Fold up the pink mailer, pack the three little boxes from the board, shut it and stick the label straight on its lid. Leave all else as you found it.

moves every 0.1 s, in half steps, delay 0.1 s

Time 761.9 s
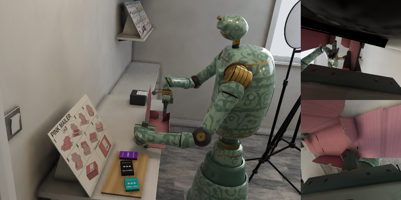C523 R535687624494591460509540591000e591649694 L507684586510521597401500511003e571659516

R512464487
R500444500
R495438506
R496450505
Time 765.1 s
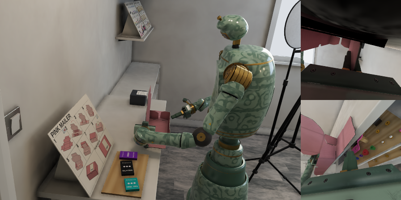C523 R550701649411536473507570571000e659654694 L507684586510521597401500510003e571659516

R499502502
hold
hold
R475510514
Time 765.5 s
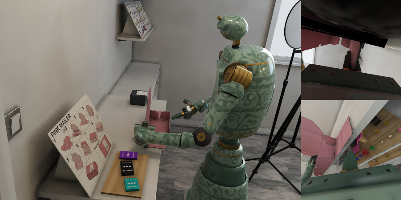C523 R550701649410536474507570571000e661655690 L507684586510521597401500510003e571659516

R454516529
R454506529500498500500
R469486519
R483458510497498498500
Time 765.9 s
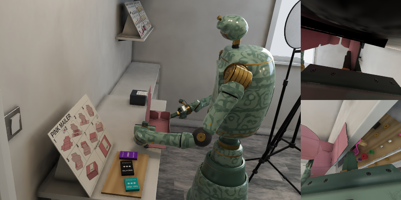C523 R543702654410535473507571571000e655656693 L507684586510521597401500510003e571659516

R493436502494498498500
R496430492494494495500
R493434482495492494510e452456566
R488438476501490491507
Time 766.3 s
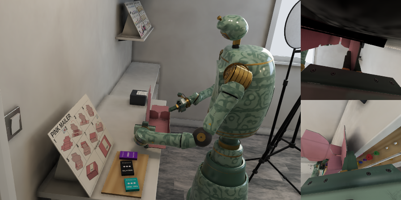C523 R541690653412537469507573568000e649650705 L507684586509520598400500510003e571659516

R480442473511490488504
R468452472526488484500
R458464472537488483505
R452472470543488482500
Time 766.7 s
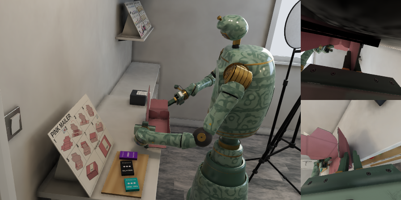C523 R536678648418549469508563577019e633642716 L507684586508521598400500508003e571659516

R449474465542490483506
R454474461539492484500
R457476457533494485511
R465482450519494487500e415514443
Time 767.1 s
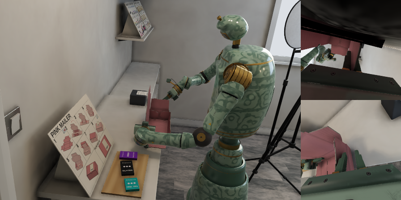C523 R524672640428567483509534594035e605645708 L507684586509520597400500510003e571659516

R471492444506496492518e439514448
R480512443497498498500e465520452
R488534449e486526458
R492550464501500498500e494524464
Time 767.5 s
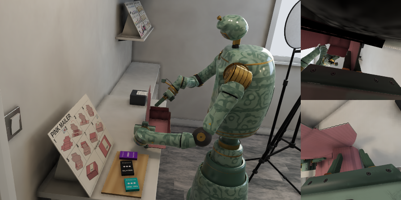C523 R520674630431570483509532594053e596648700 L507684586510520597400500510003e571659516

R494558481511500498492e496520468
R494554495524500498500e492516467
R494548505534500498495e486512465
R494540515537500497500e484510468
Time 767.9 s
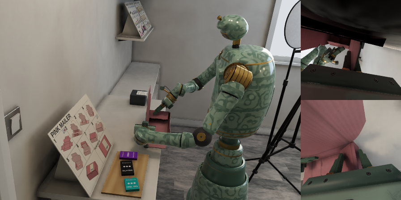C523 R518686627432573494509517598041e594652691 L507684586510522597400500510003e571659516

R495530521537500497490e486506475
R496518519524500498500
R496506512508502499483
hold
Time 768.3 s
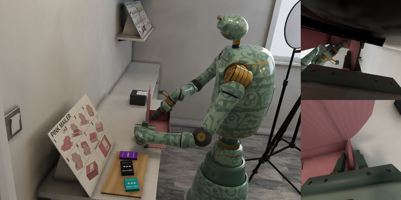C523 R518690630433574506509500600019e592653688 L507684586510521597400500510003e571659516

R499498504500500500492
R499498502502500501492
R500498497500500500495
R500498497500500500495
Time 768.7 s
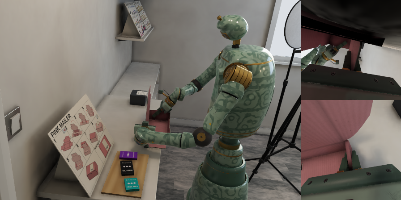C523 R518690631433574507509499600009e592653688 L507684586509521597400500510003e571659516

hold
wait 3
R498502499498500499509
R500508500
R499512502
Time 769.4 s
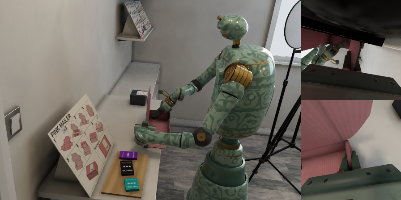C523 R517690631433574507509499600009e592653688 L507684586509521597400500510003e571659516

R500516500
R500520500
R500522500
R500522500
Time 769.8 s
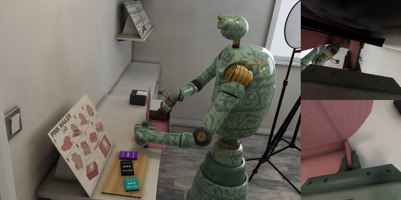C523 R517691631434574507509499600009e592653688 L507684586509522597400500510003e571659516

R500524500499500502509
R499524502500500503510
R499522502500500503504
R499522502501502506497
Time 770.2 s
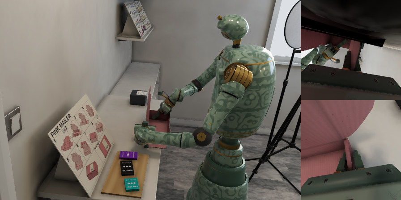C523 R518693631435576506509500600020e592653688 L507684586509522597400500510003e571659516

R499522502
R498526503501500506500
R498526503501500506497
R498526503
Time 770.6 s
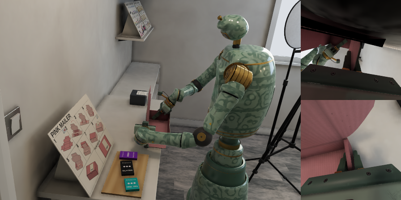C523 R518693630436576506509500600017e592653688 L507684586509522597400499510003e571659516

hold
R498526503
hold
hold
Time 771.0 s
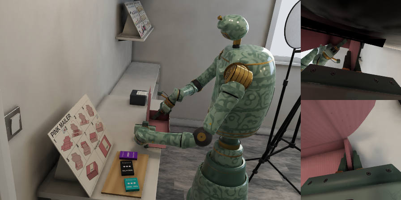C523 R518693630436577505509500600014e592653687 L507684586509522597400499510003e571659516

hold
hold
R495506506502502514500
R495490506504502518495
